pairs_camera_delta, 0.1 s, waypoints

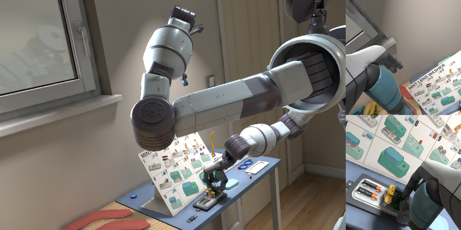R 193 341 1457, 9 97 23, -68 -10 73, 0, tips 24 43 133, 28 70 135, 9 56 79. L -7 -131 1265, 14 96 24, 72 7 -69, 119, tips 22 14 152, 30 -130 154, 6 -130 154. Base. Camera 740, -14 -96 -24

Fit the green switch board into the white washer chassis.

R: position x=+2 y=+11 z=+3 rotation rx=-0.1 ry=+0.0 rz=-0.2 grip=+1 thumb thumb_x=+1 thumb_y=+9 thumb_z=-4 index index_x=+2 index_y=-9 index_z=-5 middle middle_x=+0 middle_y=+0 middle_z=+0 | L: position x=+0 y=+0 z=+0 | base forward=+0 left=+0 turn_left=+0.0
